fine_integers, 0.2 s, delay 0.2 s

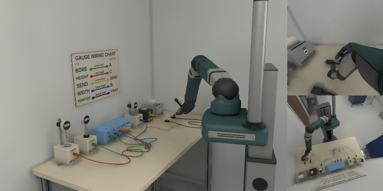R 431 -627 35, 73 -23 -64, -31 -95 0, 15, tips 17 26 106, 18 68 108, 6 43 74. Base. Camera 9 1314 626, 32 -92 -22, -95 -32 -3
43066,-62682,3453,27018,-4244,12614,1456,1744,2607,10615,1757,6787,10784,626,4338,7428,0,0,0

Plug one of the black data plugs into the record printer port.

44929,-65183,2072,27042,-4226,12628,1419,1741,2620,10617,1759,6792,10780,627,4339,7439,-3,0,2
